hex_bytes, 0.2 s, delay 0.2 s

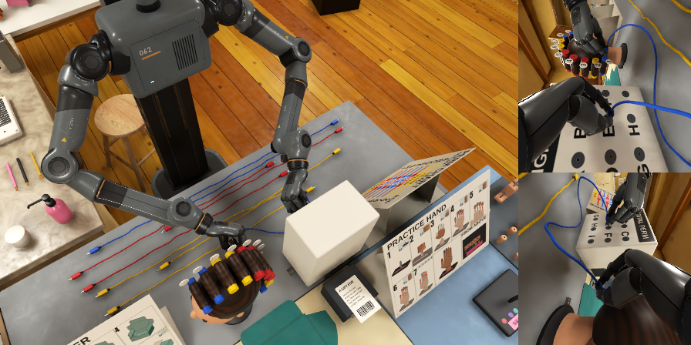R -67 1081 399, 35 67 -65, 93 -20 29, 0, tips 17 35 123, 24 57 125, 6 45 63, -14 43 57. L 120 1072 532, 47 68 -57, 63 20 75, 0, tips 17 -34 123, 24 -56 124, 6 -45 64, -14 -43 56. Camera 1196, -1 84 54, 100 1 0

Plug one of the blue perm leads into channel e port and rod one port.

800800800800800800FFF8008008008008008008008008008008008007F08097FC800800800FFF800800800800800800800800800800800800
